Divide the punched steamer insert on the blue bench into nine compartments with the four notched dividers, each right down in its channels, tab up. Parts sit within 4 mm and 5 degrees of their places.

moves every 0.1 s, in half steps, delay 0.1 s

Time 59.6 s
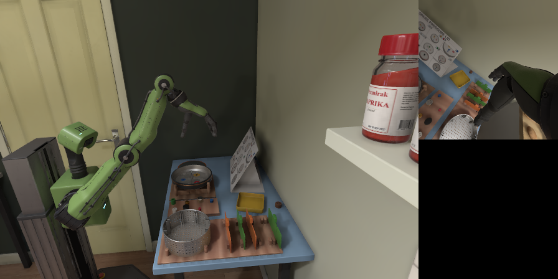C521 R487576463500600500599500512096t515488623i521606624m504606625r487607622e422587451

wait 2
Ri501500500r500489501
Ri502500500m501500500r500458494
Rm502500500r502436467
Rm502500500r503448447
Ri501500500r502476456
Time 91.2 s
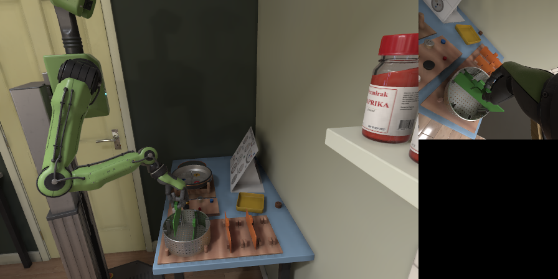C521 R462641443492598482599509507006t517539624i522561624m504559622r490540566e380590408

hold
hold
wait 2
R500504500
R500516500e498516499
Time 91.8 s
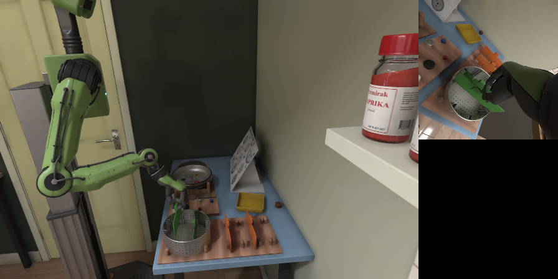C521 R462642443492598482599509507006t517539624i522561624m504559622r490540566e380591408

R500534500e498534499
R500548500500500500500e499546502
R500556500e497546503
R499554502e497546503
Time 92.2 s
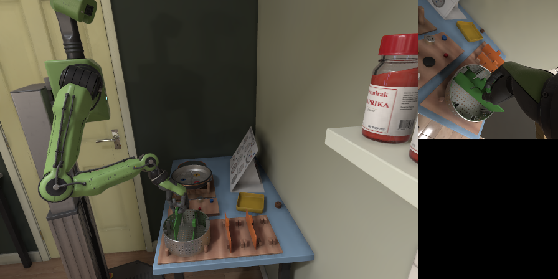C521 R462648443492598482599509507006t517539624i522561624m504559622r490540566e380596408

R499548502e499546502
R500542503e500544500
R500534500e503542497
R500520500e501530496
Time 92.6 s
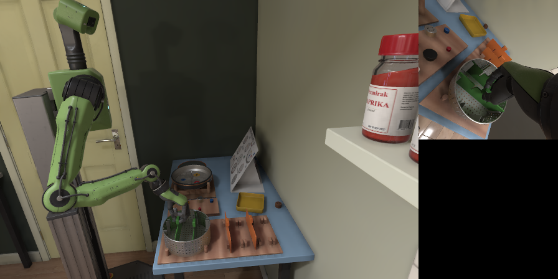C521 R462659443492598483599510507006t517539624i522561624m504559622r490540566e379606409

R500506500
hold
hold
hold
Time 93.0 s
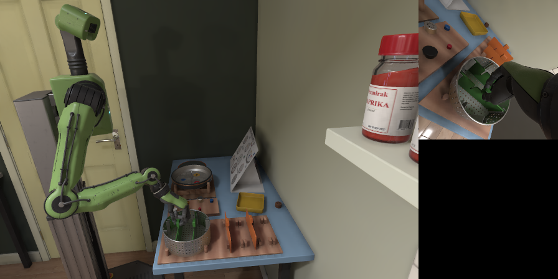C521 R462661443492598482599509507006t517539624i522561624m504559622r490540566e380610408

Rt500517494i499492497
R500500500t500508498i500496499m500497499
Rt500499500i500501500m500501500
R500498500t500498500i500502500m500502500
R499494502t500497500i500503500m500503500
R499486502498500499500t500497499i500504500m500504500
R500474500t499489500i500508501m500508502
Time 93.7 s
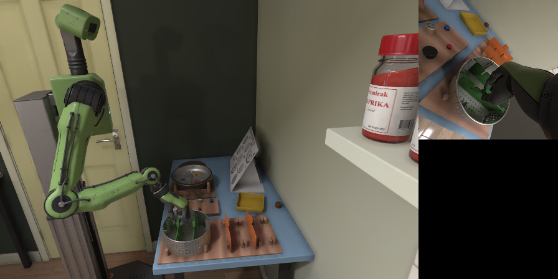C521 R462661443492598482599509507011t517536625i522563624m504562623r490540566e380610408

R506464500497500497500i501506501m502506502
R524464502495500496500t499492500i501503501m502503502
R547468504494500495500i501499501
R573482505495502493500t499499500m501500501
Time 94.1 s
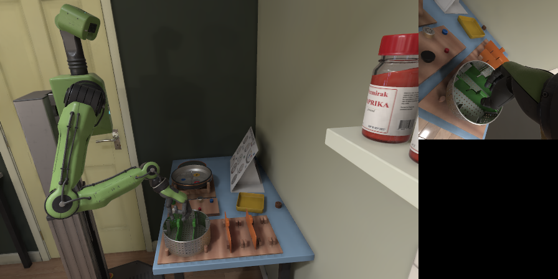C521 R463655443494598480599507507028t516526625i523570625m505568625r490540566e382609407

R591496505497502495500
R601502505497502495500
R604500505497500495500
R605498504497500495500
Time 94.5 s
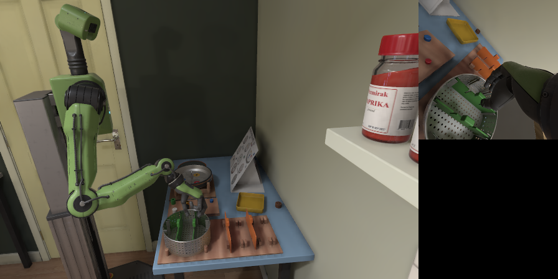C521 R481653444498597478600504505029t515525625i523569626m506569626r490540566e395614414

R605498504
R605498504497500497500
R605498504
R605498501
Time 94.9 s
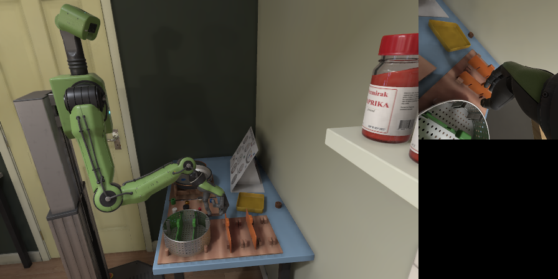C521 R502653445499597476600502505029t515525625i523569626m506569626r490540566e412616424

R602500501500500497500
R597498501
R587496501501498496500
R565502501
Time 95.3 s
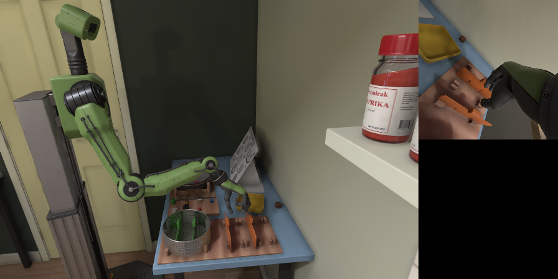C521 R523652446500597475600501505029t515525625i523569626m506569626r490540566e429612433

R545508499
R526510501
R514508499
R506504500500500500500
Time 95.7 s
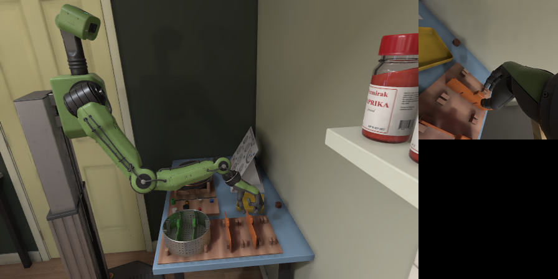C521 R534654446501597476600500506029t515525625i523569626m506569626r490540566e438608437

hold
hold
hold
R498508499
R498514499501500498500
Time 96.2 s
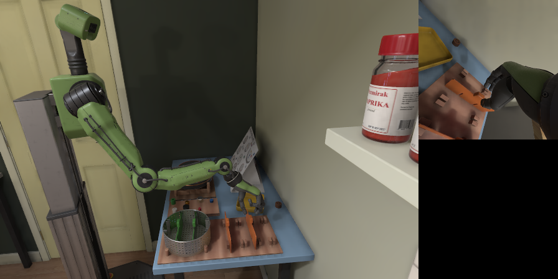C521 R535654446501597476600500506029t515525625i523569626m506569626r490540566e439608438

R497524500
R499528502503500500500
R500528500
R500522500
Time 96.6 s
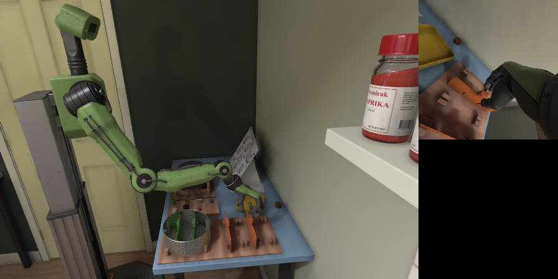C521 R535658446502597477600500506029t515525625i523569626m506569626r490540566e438608438

R500516500
R500510500
R500504500
hold
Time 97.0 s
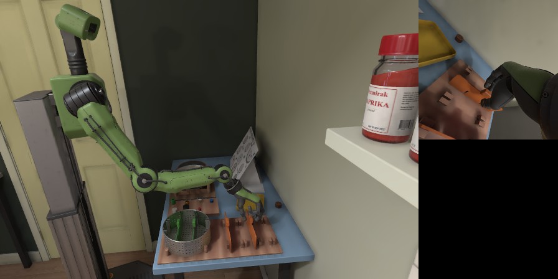C521 R535662446502597478600500506029t515525625i523569626m506569626r490540566e438608439

hold
Rt501511500i499496500m498495501
Rt501514499i498491498m498491497
Rt502514498i498491497m498491496
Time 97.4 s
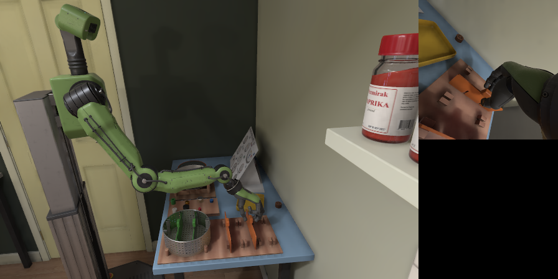C521 R535662446502597478600500506022t515529625i523567626m505566626r490540566e438608439

Rt502516496i499491497m500491496
Rt502517495i499491497m500491496
Rt502518494i500491497m501491496
Rt501518494
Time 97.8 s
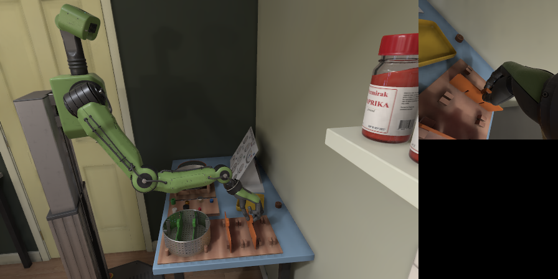C521 R535662446502597478600500506007t516538624i521560624m504560623r490540566e438608439

Rt501519493
hold
hold
R500494500
R500482500e500484500
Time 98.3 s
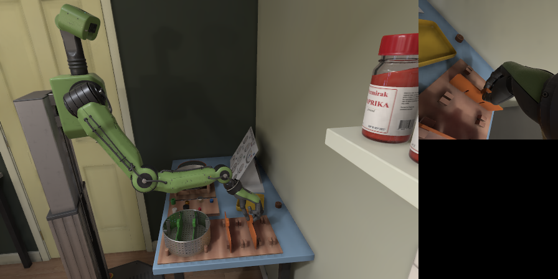C521 R535662446502597478600500506007t516538624i522560624m504560623r490540566e438608439

R500470500e500468500
R500464500e500462500
R500474500e500472500
hold
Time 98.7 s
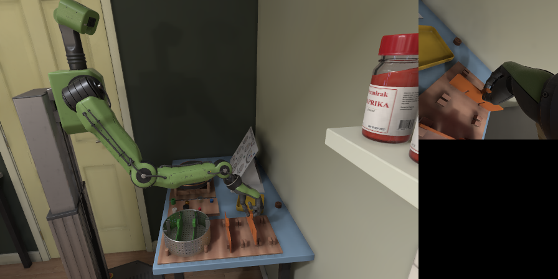C521 R535656446502597478600500506007t516538624i522560624m504560623r490540566e438604439

hold
hold
hold
hold
R499490502
